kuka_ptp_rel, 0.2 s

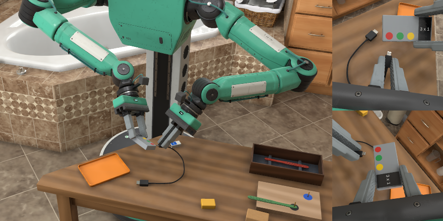R joints 97 2 -113 93 -144 40 49, 625 213 910, 58 55 -59, 81 -36 46, 41. L joints 39 67 -48 119 -121 47 15, 598 288 885, 62 -39 -68, -55 -83 -3, 10. Torso joints 577. Camera 1556 672 1695, -77 -31 -55, -39 92 4

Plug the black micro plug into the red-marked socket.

R: GRIP(31.3)
L: PTP_REL {A1 -1.23, A2 -1.32, A3 1.23, A4 1.08, A5 -6.62, A6 2.37, A7 9.59}
L: GRIP(0.3)
